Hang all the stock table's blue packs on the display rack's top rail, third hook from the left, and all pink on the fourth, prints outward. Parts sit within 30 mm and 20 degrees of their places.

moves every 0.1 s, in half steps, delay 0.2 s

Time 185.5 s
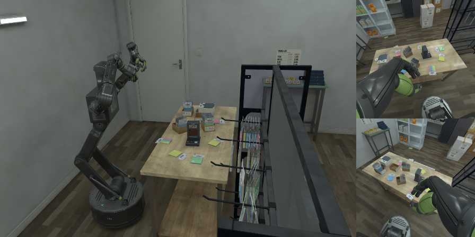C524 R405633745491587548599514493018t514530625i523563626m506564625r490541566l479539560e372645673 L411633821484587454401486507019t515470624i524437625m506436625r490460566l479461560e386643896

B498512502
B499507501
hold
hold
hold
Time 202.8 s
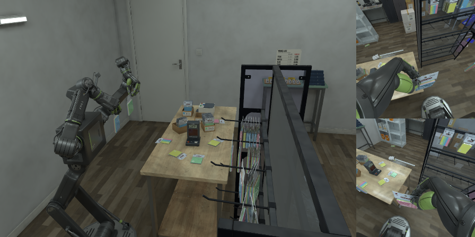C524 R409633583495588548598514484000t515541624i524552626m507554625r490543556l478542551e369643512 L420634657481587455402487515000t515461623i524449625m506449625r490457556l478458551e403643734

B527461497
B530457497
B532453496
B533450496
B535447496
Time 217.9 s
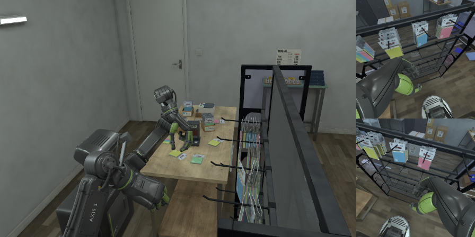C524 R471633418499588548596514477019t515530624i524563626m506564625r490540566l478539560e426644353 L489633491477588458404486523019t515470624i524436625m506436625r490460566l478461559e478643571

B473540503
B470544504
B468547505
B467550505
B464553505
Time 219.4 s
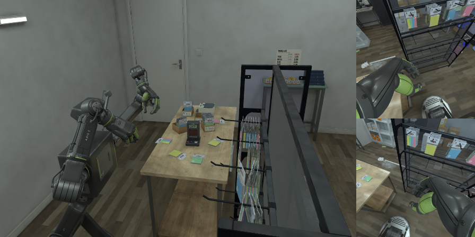C524 R436633518496588548597514482019t515530624i524563626m506564625r490540566l478539560e394644451 L449633593479587456403486518019t515470624i524436625m506436625r490460566l478461559e433643671

B462557505
B463554505
B464552505
B466549505
B469546504
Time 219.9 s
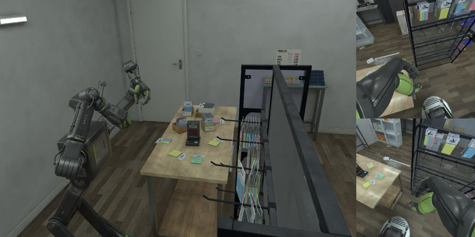C524 R422633553495588548598514484019t515530624i524563626m506564625r490540566l478539560e381644484 L434633628480587456402486516019t515470624i524436625m506436625r490460566l478461559e416643705

B471543504
B474539504
B477534503
B480529503
B482526502
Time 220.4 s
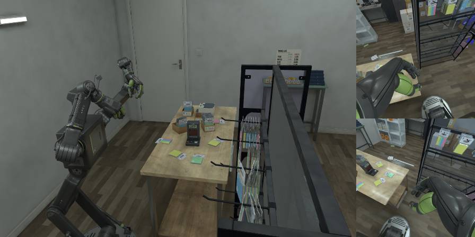C524 R411633579495588548598514486019t515530624i524563626m506564625r490540566l478539560e371644509 L422633654481587455402486515019t515470624i524436625m506436625r490460566l478461559e403643731

B486522502
B489516502
B492511501
B496506500
B499503500
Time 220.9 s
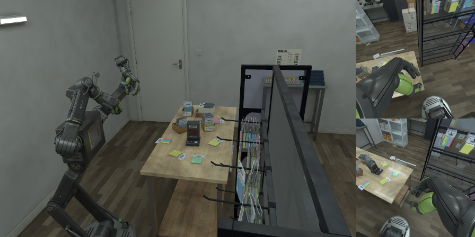C524 R405633591494588548598514486019t515530624i524563626m506564625r490540566l478539560e366644521 L416633666481587455402486514019t515470624i524436625m506436625r490460566l478461559e397643743

B500505501
B499510501
B498516501
B497522501
B496529501
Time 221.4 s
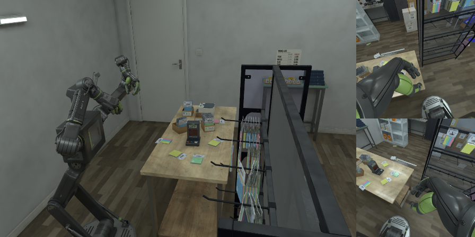C524 R406634593494587549598514487019t515530624i524563626m506564625r490540566l478539560e367644526 L416633668481588456402485514019t515470624i524436625m506436625r490460566l478461559e397643747

B496534502
B496539502
B495542502
B494547503
B493551503
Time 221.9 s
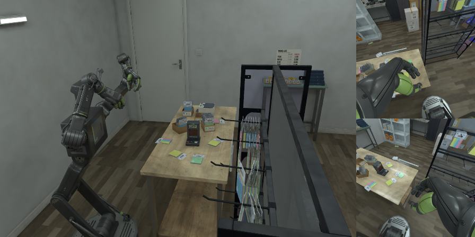C524 R406633614494587548598514487019t515530624i524563626m506564625r490540566l478539560e368644545 L416633689481588455402486513019t515470624i524436625m506436625r490460566l478461559e396643767

B493555503
B493558503
B493560504
B492563504
B492563503
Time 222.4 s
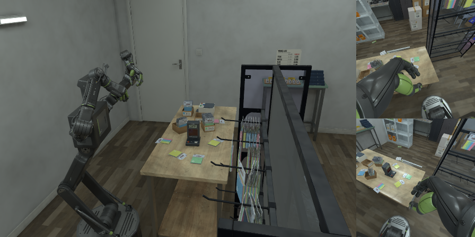C524 R406633645493588548598514489019t515530624i524563626m506564625r490540566l478539560e369644576 L415633721482588455402486512019t515470624i524436625m506436625r490460566l478461559e395643798

B492565503
B492566504
B492566504
B492564504
B492563503
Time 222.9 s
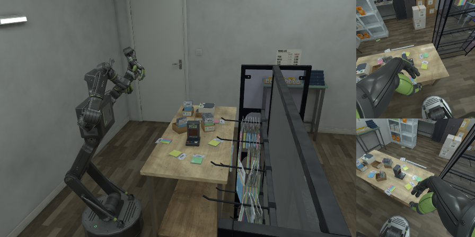C524 R407633682493588548599514490019t515530624i524563626m506564625r490540566l478539560e370644612 L415633757482587455402486510019t515470624i524436625m506436625r490460566l478461559e393643834

B493561503
B493559503
B493556503
B493552503
B494548503
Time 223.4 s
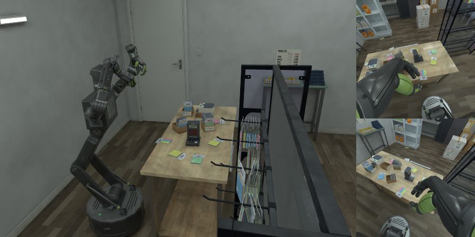C524 R407633716492588548599514491019t515530624i524563626m506564625r490540566l478539560e371644645 L414633792483587454401486509019t515470624i524436625m506436625r490460566l478461559e391643868

B495544503
B495540502
B496536502
B496530502
B497524501
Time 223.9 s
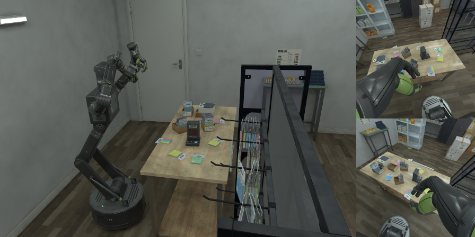C524 R406633741492588547599514492019t515530624i524563626m506564625r490540566l478539560e371644669 L413633816483587454401486508019t515470624i524436625m506436625r490460566l478461559e389643892

B498519501
B499513501
B499507500
hold
hold
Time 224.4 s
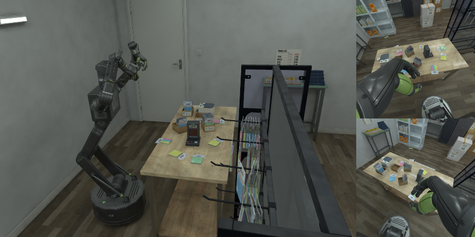C524 R406633750491588547599514492019t515530624i524563626m506564625r490540566l478539560e371644678 L412633826484587454401486508019t515470624i524436625m506436625r490460566l478461559e388643901

hold
hold
hold
hold
hold
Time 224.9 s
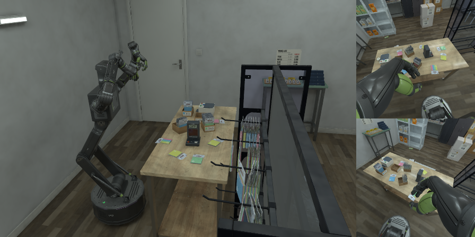C524 R406633749491587548599514492019t515530624i524563626m506564625r490540566l478539560e371644679 L412633825484587454401486508019t515470624i524436625m506436625r490460566l478461559e388643902

hold
hold
R514504505500506502500 L516502503498494500500
R533510514500510504500 L539508507494486502500
R554518524501516508500 L565516511492476505500
R571524531501522510500 L585520514490468505500
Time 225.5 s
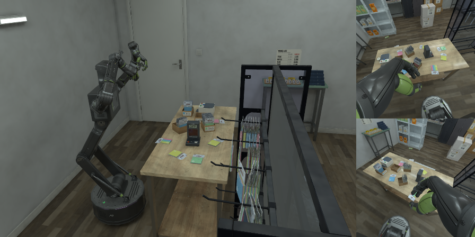C524 R408634750492587548598515489019t515530624i524563626m506564625r490540566l478539560e373644680 L415634826485587453401485505019t515470624i524436625m506436625r490460566l478461559e389644902

R583534536499528510500 L598528521488464503500
R587542539499530508500 L602536526490462503500
R585546542498530506500 L603542530492460505500e508520505
R581550540498530506500 L599546533492460503500
R579554538498528504500e540498545 L593550537494460500500
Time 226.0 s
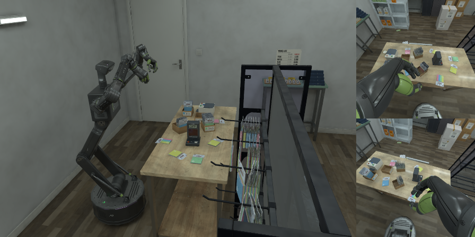C524 R430643759495587549592523468019t515530624i524563626m506564625r490540566l478539560e384642690 L441641830497582442405480477019t515470624i524436625m506436625r490460566l478461559e393650902

R577560540496528502500e540500547 L591556539496460502500
R571564541496528500500e542504551 L588560543498460502500
R567568543496528500500e542510553 L582564546500462500500
R563570543496528498500e543512559 L576570552502462498500
R560572546494526496500e541516561 L570570555504462498500
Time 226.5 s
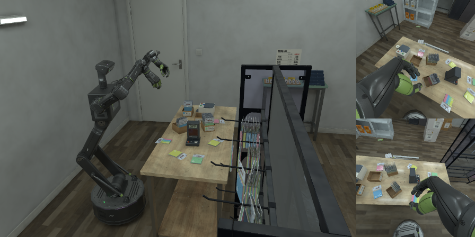C524 R452660771505589546579525444019t515530624i524563626m506564625r490540566l478539560e395643703 L467657841516579441420475445019t515470624i524436625m506436625r490460566l478461559e396656903

R556576548494524494500e539518565 L565572557506462498500
R552580548493524492500 L561576558508464497500
R546580551493524488500 L557578560510466497500
R538580555493522486500 L551580560510466497500
R531582560495520486500 L541582563512468497500
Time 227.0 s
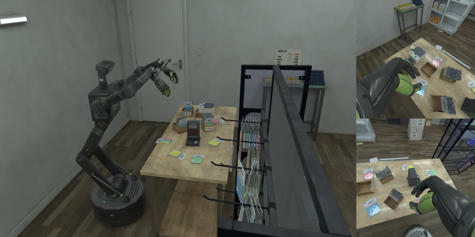C524 R469681784518591538564518425019t515530624i524563626m506564625r490540566l478539560e406648721 L487677858535581454443479420019t515470624i524436625m506436625r490460566l478461559e399663903

R525584562495518482500 L535584566516468497500e508522497
R517582567494516480500 L529584570518470495500
R511580567496514478500e520560581 L523584568518472495500
R510582549499510482500e520584557 L517586563516478495500
R508584527499508486500e519600539 L512586551514484495500
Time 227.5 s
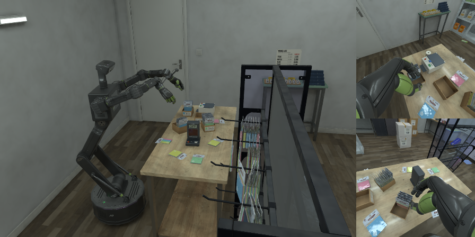C524 R478704801538588528552505415019t515530624i524563626m506564625r490540566l478539560e413660742 L499701877548585477468492406019t515470624i524436625m506436625r490460566l478461559e402670902

R510576501e513596513 L507578540508490497500
R507566485e508584493 L504568526
R506550477e505560488 L501552518
R503534484e502538494 L499536512e502516500
R499516492500500498500 L496518506e504510498
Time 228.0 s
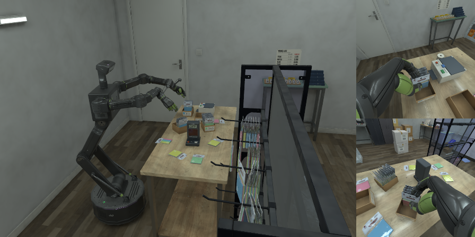C524 R481724805546585525548500412019t515530624i524563626m506564625r490540566l478539560e416682744 L503723890552585488478500402019t515470624i524436625m506436625r490460566l478461559e402678903

L498502502
hold
R498498498
hold
hold
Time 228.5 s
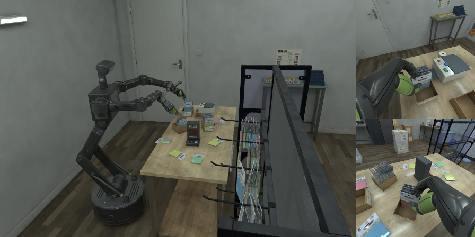C524 R482728803547585525548500412019t515530624i524563626m506564625r490540566l478539560e416685744 L503727891552585488478500402019t515470624i524436625m506436625r490460566l478461559e402680903

R498498496 L498496496
L498494496
hold
R498496496
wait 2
R503512488 L501512510502500500500
R508524477502502500500 L502526522
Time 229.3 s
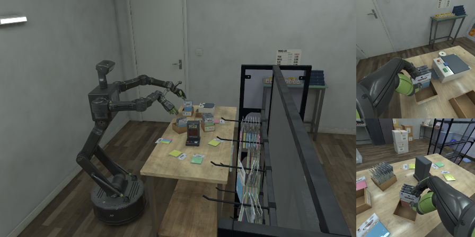C524 R482728803547585525548500412019t515530624i524563626m506564625r490540566l478539560e416685743 L503726891552585488478500402019t515470624i524436625m506436625r490460566l478461559e402679903

R508530479 L502530522
R505526486 L501526514
R503524488e498532498 L499524508
R501524488 L498524506
R501526488 L499524508
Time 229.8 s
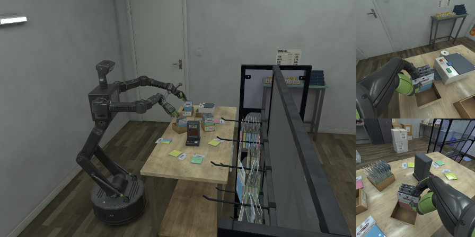C524 R484734799547585525547500412019t515530624i524563626m506564625r490540566l478539560e415690740 L504734896552585489478500402019t515470624i524436625m506436625r490460566l478461559e402683903

R503524490 L499524508
R501522492 L498518506
R500514494 L498514504
R498506494500500500500
L498498498
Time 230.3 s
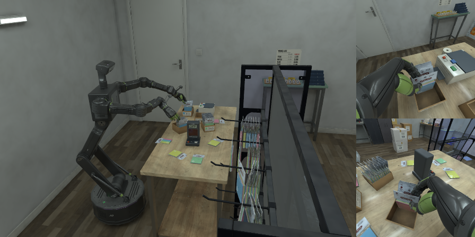C524 R485741797547585525547500412019t515530624i524563626m506564625r490540566l478539560e415695740 L505740898552585489478500402019t515470624i524436625m506436625r490460566l478461559e402686903

hold
hold
hold
R498498500t500505500i500494500m501495500 Lt500495500i500505500m500504500
L498496496
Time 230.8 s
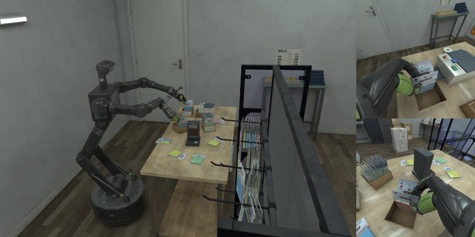C524 R485742797547585525547500412019t515530624i524563626m506564625r490540566l478539560e415695739 L505741898552585489478500402019t515470624i524436625m506436625r490460566l478461559e402686903

R496498502t500505500i500494500m500495500 L496496494i500506500m500504500
R494496502t500505500i500494500m500494500 L495496492t500496500i500506500m500504500
R494496502t500505500i500494500m500495500 Lt499496500i500506500m500504500
Rt500505500i500494500m500494500 L498498494t499496500i500506500m500504500
R496498500t500505500m500495500 Lt500496500i500505500m500505500
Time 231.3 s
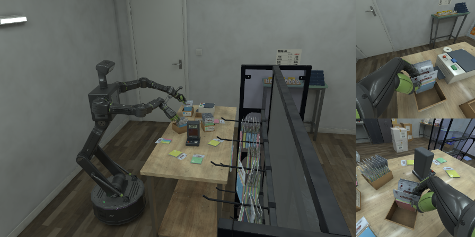C524 R485742798547585525547500412005t515536625i524556626m506557626r490540566l478539560e415695740 L505741898552585489478500402007t516464624i524444626m506441625r490460566l478461559e402686903

Rt500501499i500497499m500499499 Lt500495500m500505500
Rt500506498i499496498m500498498r500500499l501500499 Lt501500500i500502499m500505500
Rt501510496i498495497m499497497r500500497l501500497 Lt500497499i499504499m500500499
Rt501512496i498495498m499495498 Lt501492497i499506498m500501498r500500499l501500499
Rr500500497l501500497 Lt501487495i498507497m500502498r500500497l501500497
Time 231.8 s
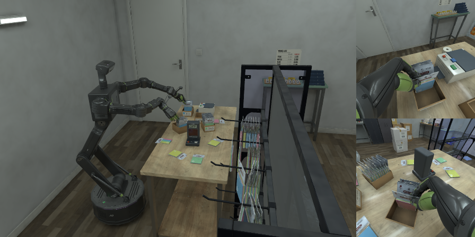C524 R485742798547585525547500412000t515539624i524551626m507553625r490540566l479539559e415695740 L505741897552585489478500402000t515462625i524448626m506448626r490460566l478461559e402686903

Ri499494498r500500497l501500497
R498490498 L496490498t501488496m500504498r500500497
R498478498r500500497l500500498 L498476496m499505498r500500497l501499498e502484498
R496458498r500500497l500500498 L498456496i498507498l501499498
R496440498 L498440494r500500497l500500498
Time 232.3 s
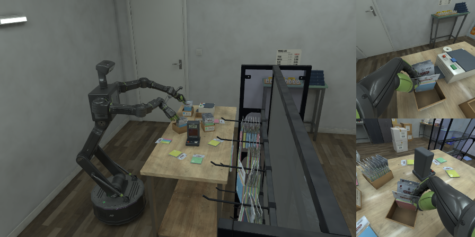C524 R485741798547585525547500412000t515540624i524551626m506553625r490540561l479539555e415694740 L504740897552585489478500402000t515460624i524449625m506446625r490460562l479461556e402685903

R496424500t502511496r500501498l500501498 L496424496r500500497l500500498
R496404502e505448508 L496402496
R496390498 L495390492r500499498l500499498e498460498
R493384488500498502500r500501499l500501499 L495388482498502500500e500454494
R490386469501496508500 L493390466494508500500
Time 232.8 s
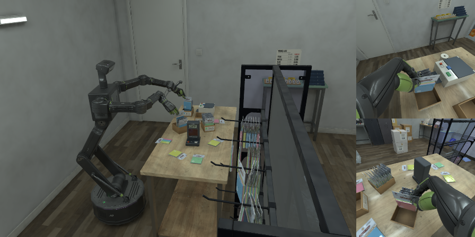C524 R484722799547585525547500412000t515540624i524551625m506553625r490541558l479540552e416682740 L504721897552585489478500402000t514460624i524450626m506447625r490460558l479460553e401677904

R482396443501490516500 L488402443486518503500t502488496r499499499l500499499
R473402430504486520500r499501499l500501499 L478410425482524503500
R464402426506482520500e480440427 L472412418482526503500
R455404433507478517500e473424430 L466414420484528501500r500499499
R445404440507478515500e465430430 L460416423486530501500
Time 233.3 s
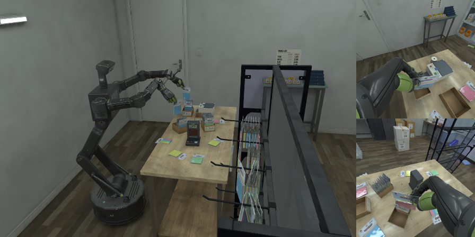C524 R479694787534589530554508416000t515540624i524551625m506553625r490542557l478541551e413667726 L501694883548584473465490407000t514460624i524450626m506447625r490459557l478459552e400667903

R440408446507476514500e465450436 L454420427488530501500
R434410449507474510500e465464440 L450420428488530503500
R428412451507472508500e457458439 L444422428490532503500
R422416452506470506500e451460440 L439424430492534501500
R418418454506470502500e445460440 L431426435494534500500
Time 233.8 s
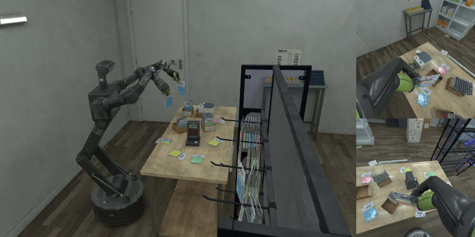C524 R463669772515590541570520431000t515540624i524551625m506553625r490542556l478542551e403652707 L489672862536580452441479422000t514460624i524450626m506447625r490458556l478459551e397661903

R412424457506468500500e446470444 L425428437496534500500
R407426461504468500500e452482449 L421430438498534498500
R405434461504468498500e446482450 L419436442500536500500
R403438461504466496500e442484450 L414436444500536500500
R399444462502466494500e446494454 L408442449502536498500
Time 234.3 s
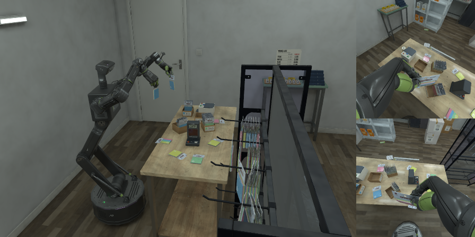C524 R440648761501588548587523456000t515540624i524551625m506553625r490542556l478542551e387644691 L469654844519578440420477445000t514460624i524450626m506447625r490458556l478459551e394654903

R399450464501466492500 L400448453506538498500
R403458469501468490500 L397452460508538497500
R418470474499472492500e456500469 L395456464508540497500e486476497
R438478481500480494500e458496475 L393462466510540497500e484476497
R459484489500488496500e475498486 L394468472510538497500
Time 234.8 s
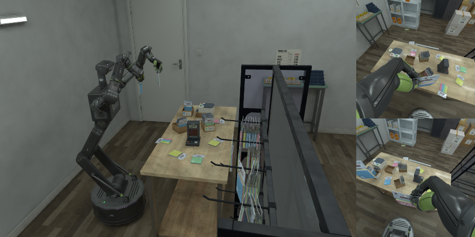C524 R413635752493587548597516485000t515540624i524551625m506553625r490542556l478542551e374644680 L442640832500581441405481474000t514460624i524450626m506447625r490458556l478459551e391648903

R480492496 L400476480512534497500
R496498498500498500500 L415482486512528497500
L435488491508522497500
L457492493504516500500
L480494498
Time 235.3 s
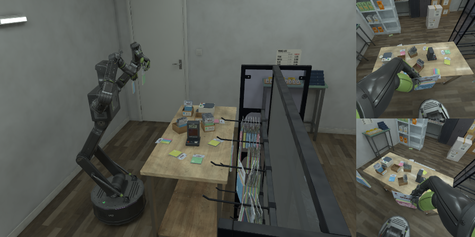C524 R406633750492588547599514492000t515540624i524551625m506553625r490542556l478542551e371644678 L416634826486587452401486503000t514460624i524450626m506447625r490458556l478459551e388644902

hold
L496498500
hold
hold
hold
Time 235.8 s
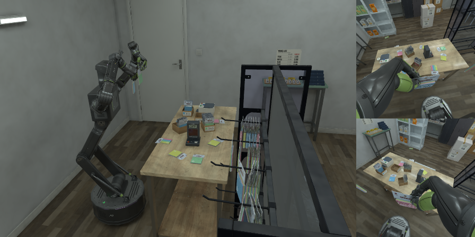C524 R406633750491588548599514492000t515540624i524551625m506553625r490542556l478542551e371644678 L412633825484587454401486508000t514460624i524450626m506447625r490458556l478459551e388643902

R496498502 L498500502
R496498504
hold
hold
hold
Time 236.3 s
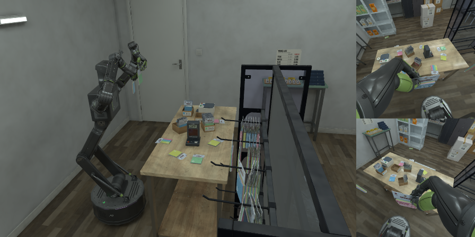C524 R406633750491588548599514492000t515540624i524551625m506553625r490542556l478542551e371644679 L412633825484587454401486508000t514460624i524450626m506447625r490458556l478459551e388643902

hold
hold
hold
hold
hold
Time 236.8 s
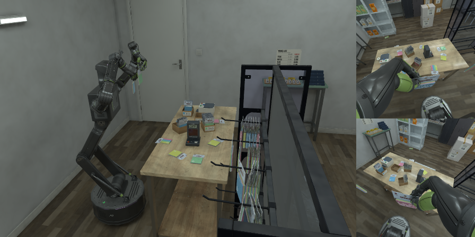C524 R406633750491588548599514492000t515540624i524551625m506553625r490542556l478542551e371644679 L412633825484587454401486508000t514460624i524450626m506447625r490458556l478459551e388643902

hold
hold
hold
hold
hold
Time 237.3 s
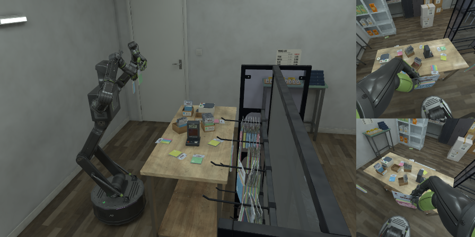C524 R406633750491588548599514492000t515540624i524551625m506553625r490542556l478542551e371644679 L412633825484587454401486508000t514460624i524450626m506447625r490458556l478459551e388643902

B500497500
B501491499
B502485499
B503479499
B504473499
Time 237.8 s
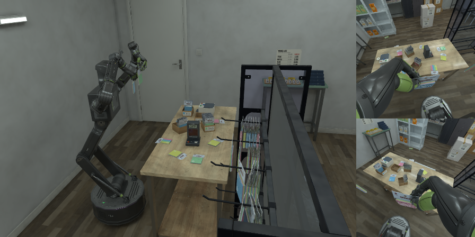C524 R406633749492588547599514492000t515540624i524551625m506553625r490542556l478542551e371644675 L412633824484587454401486508000t514460624i524450626m506447625r490458556l478459551e388643899

B504467498
B505462497
B505458497
B506454497
Lt503488496r500499499 B506450497
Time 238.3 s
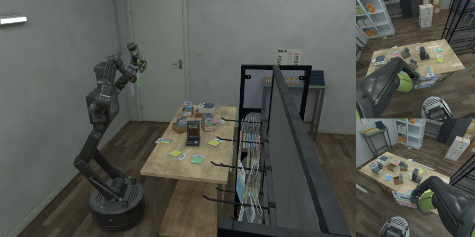C524 R407633730492588548599514491000t515540624i524551625m506553625r490542556l478542551e371644656 L413633805484587454401486509000t514460624i524450626m506447625r490458556l478459551e390643879

B507446497
B508443497
B508440496
B508437496
B508437496
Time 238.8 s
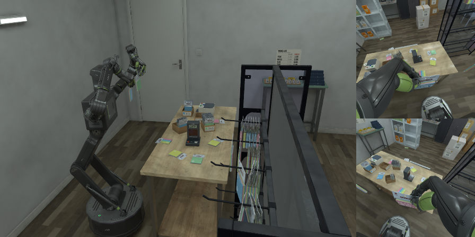C524 R408633701492588548599514490000t515540624i524551625m506553625r490542556l478542551e371644626 L415633776483587454401486510000t515460624i524450626m506447625r490457556l478459551e393643849

B508435496
B508435496
L496498502 B508434496
B508436496
B508437496
